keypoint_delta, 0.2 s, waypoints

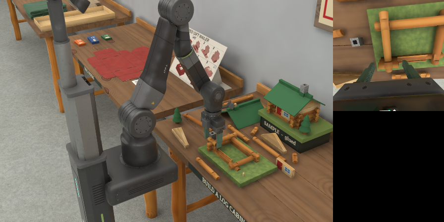R 154 964 1404, 1 100 -1, 51 -1 -86, 76. Base. Camera 1036, -2 50 87, 100 4 0

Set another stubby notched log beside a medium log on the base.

R501484500 B500500500
